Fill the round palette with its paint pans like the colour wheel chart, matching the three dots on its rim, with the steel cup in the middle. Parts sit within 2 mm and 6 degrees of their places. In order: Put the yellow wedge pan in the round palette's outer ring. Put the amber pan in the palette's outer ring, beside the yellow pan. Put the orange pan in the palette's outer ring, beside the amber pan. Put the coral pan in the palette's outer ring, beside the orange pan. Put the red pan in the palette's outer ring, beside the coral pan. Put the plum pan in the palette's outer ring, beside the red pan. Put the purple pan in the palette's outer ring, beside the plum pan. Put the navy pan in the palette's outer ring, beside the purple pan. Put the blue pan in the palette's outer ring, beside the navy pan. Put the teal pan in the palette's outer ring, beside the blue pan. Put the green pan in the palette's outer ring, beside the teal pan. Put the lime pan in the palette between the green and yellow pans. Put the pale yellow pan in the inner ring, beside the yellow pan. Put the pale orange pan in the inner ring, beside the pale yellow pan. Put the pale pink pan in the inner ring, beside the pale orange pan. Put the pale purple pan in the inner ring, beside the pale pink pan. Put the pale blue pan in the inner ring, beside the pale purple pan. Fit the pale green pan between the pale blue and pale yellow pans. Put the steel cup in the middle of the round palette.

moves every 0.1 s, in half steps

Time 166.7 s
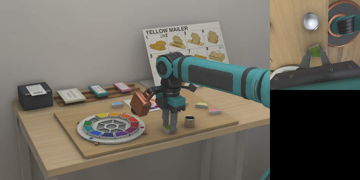C521 R531658575500600500556500417030

R483460503500520500500
R464458508500542500500
R437462514500570500500
R418470518500592500500
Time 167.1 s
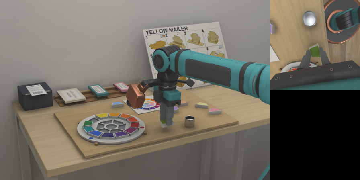C521 R527652576500600500540500408030

R401476521500610500500
R394482523500620500500
R386488524499628502500
R385490523501632503500
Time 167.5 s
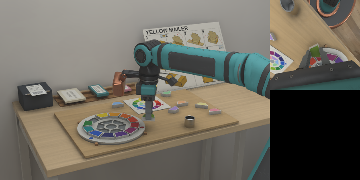C521 R511649580501600500479500402030

R384494525502634501500
R385494523500634500500
R384496525500634500500
R382500524500634500500
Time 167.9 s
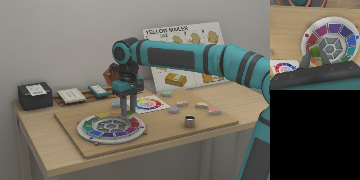C521 R492648584500600500419500442030

R382502524502634501500
R385506523502632501500
R394508521502624501500
R406510519499610502500
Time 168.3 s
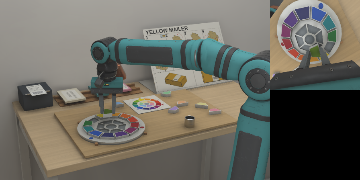C521 R474649588500600500401500510030

R425512517499590502500
R442512511499568502500
R462512507500546500500
R477512503500528500500
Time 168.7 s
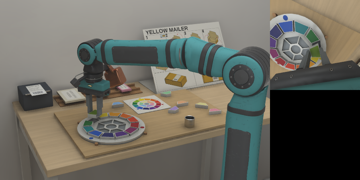C521 R463651590500600500414500551030

hold
hold
hold
hold
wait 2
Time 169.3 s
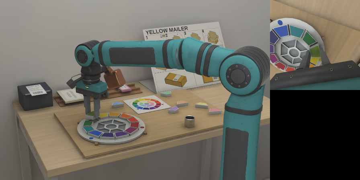C521 R461652591500600500417500556030

hold
R505496498
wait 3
R501498498
hold
hold
R503506499
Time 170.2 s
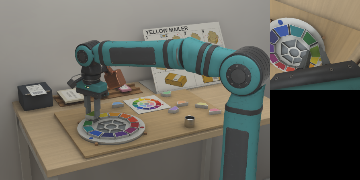C521 R462652591500600500417500556030

R503514499
R503520499500502500500
R501520498
R502516496
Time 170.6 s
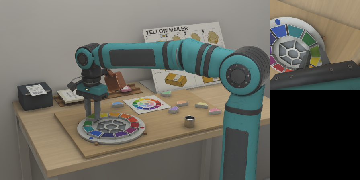C521 R462655591500600500418500557030

R502512496
R503508499
R503504499
hold
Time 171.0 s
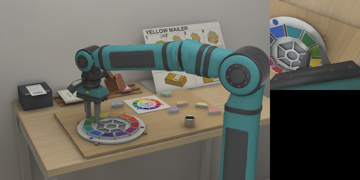C521 R462657591500600500418500557030

hold
R503500499500500500513
hold
hold
hold
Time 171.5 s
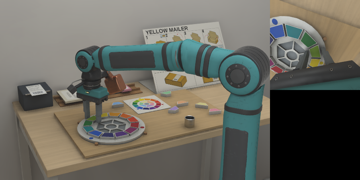C521 R462657591500600500418500557043

hold
R501496498
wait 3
R503484497
R507470499502498501500
R526464505502488501500
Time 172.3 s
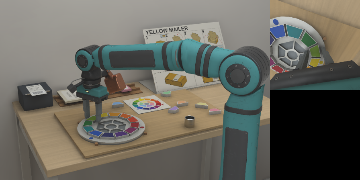C521 R462656591500600500418500557043

R553466515500474500500
R588472528500458500500
R614478538500444500493
R637484546500434500500
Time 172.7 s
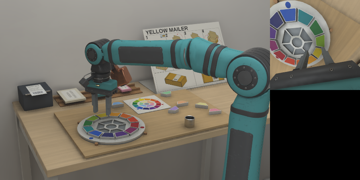C521 R472651594500600500409500541036

R649488549500428500500
R656490552500424500500
R660492554502422501500
R662494555503420499500
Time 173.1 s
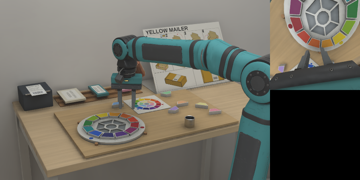C521 R496650603499600499400499501036

R662496555503420499500
R662498555503420499500
R662500555501420498500
R662500555501422498500
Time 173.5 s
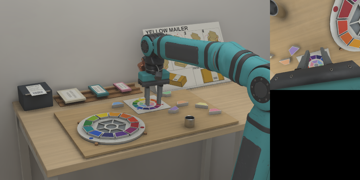C521 R521650611499600500409499458036

R662502555501422498500
R662504555501422498500
R660506554503422499500
R649508549503428499500
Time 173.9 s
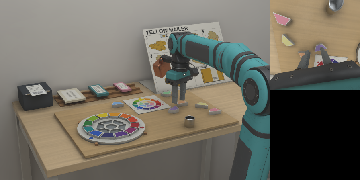C521 R546651620499600499435499424036

R632510543501436498500
R605512534501448498500
R580512527502460496500
R552512517501474498500
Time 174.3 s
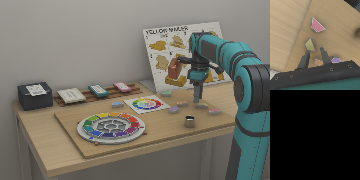C521 R565653626499600500462499408036

R531510509501486498500
hold
R505502502501498498500
hold
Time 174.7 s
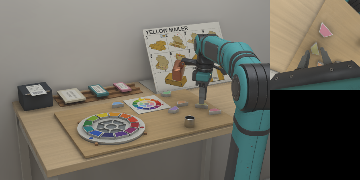C521 R569654628500600500468500405036

hold
R501498498
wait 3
R499498497
hold
hold
R498506499
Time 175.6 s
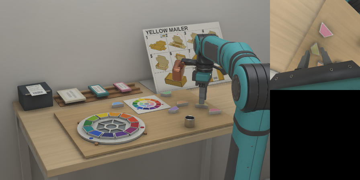C521 R569654628500600500468500405036

R498514499
R498522499
R499522497
R501516498
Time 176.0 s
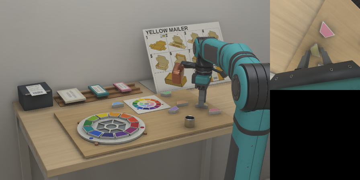C521 R568657628500600500468500405036

hold
hold
R501498498500500500463
R499498497
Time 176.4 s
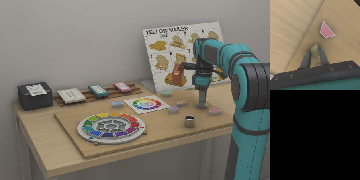C521 R568658628500600500468500405024

hold
hold
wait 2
R501484498
R497472497500502500500
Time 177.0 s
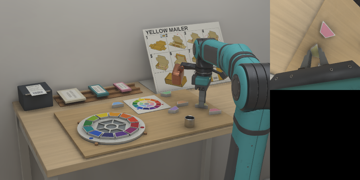C521 R568658628500600500468500405023

R479460488500516500500
R453458477500534500500
R420462464500558500500
R392468452502578501500
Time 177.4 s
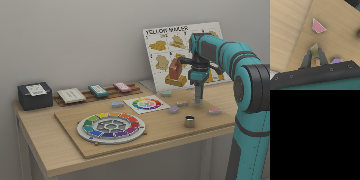C521 R563652625501600500454500411023

R372476443502592501500
R362482436501600503500
R358486435499604502500
R357490434499604502500
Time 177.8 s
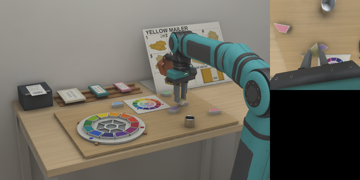C521 R542649616501600500416501446023

R357492434499606502500
R355494433499606502500
R355496433499606502500
R354500435499606502500
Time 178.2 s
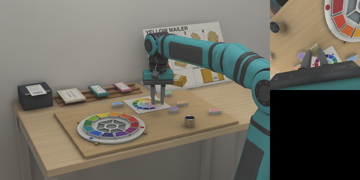C521 R519648606501600500400501501023

R354502435499606502500
R352504434499608502500
R353506432499606502500
R362510436499600502500
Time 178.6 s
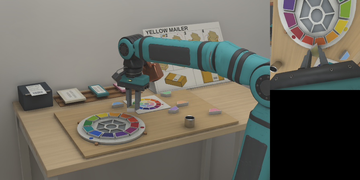C521 R496648597500600500417500556023

R377512443499590502500
R402514454499572502500
R426514465499554502500
R453514477499536502500
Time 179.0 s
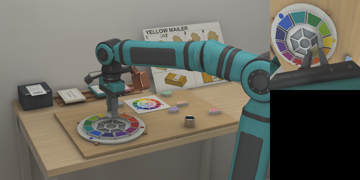C521 R479651589500600501449500586023

R473512486
R488506492499510502500
hold
hold
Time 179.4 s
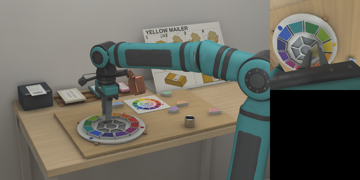C521 R475652587500600500457500590023

hold
R503500499
R502506501
R502514501
R503520499
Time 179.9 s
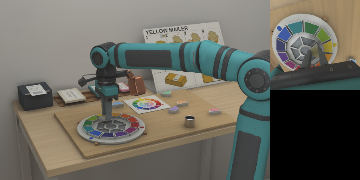C521 R475653587500600500457500590023

R503520499
R503516497
R503512499
hold
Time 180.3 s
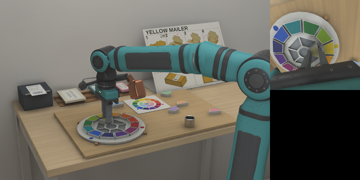C521 R475657587500600500457500590023

hold
hold
R501500498500500500510
R501500498500500500509
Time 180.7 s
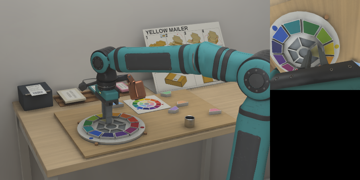C521 R475657588500600500457500590031

hold
hold
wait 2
R503484499
R506470501
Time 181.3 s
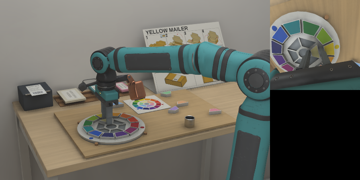C521 R475657587500600500457500590032

R524462511
R546462525
R576470545
R602476561500500500504
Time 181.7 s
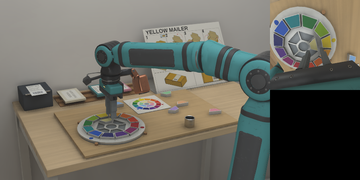C521 R480652591500600500457500590032

R622484574
R635488580501502498500
R642492585
R643494586
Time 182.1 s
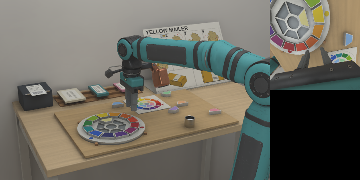C521 R500650603499600499457500590036

R645496587
R645500587
R644502589
R643506588
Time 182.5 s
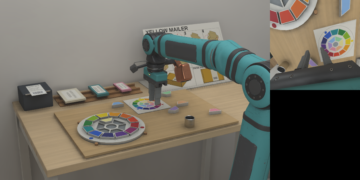C521 R522650617499600499458500591036

R632508581
R618512570503502499500
R594514555
R572514541
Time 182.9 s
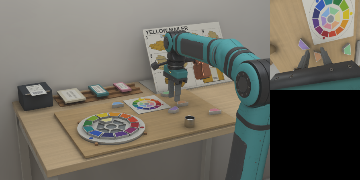C521 R542652629499600500458500591036

R547514527
R528512515
hold
R505504502
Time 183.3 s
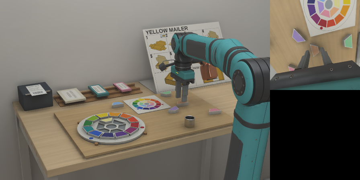C521 R548654632499600500458500591036

hold
hold
hold
hold
R499506497
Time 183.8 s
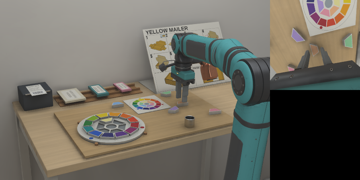C521 R548654633500600500458500591036

R499514497
R501520498
R501520498
R501514498
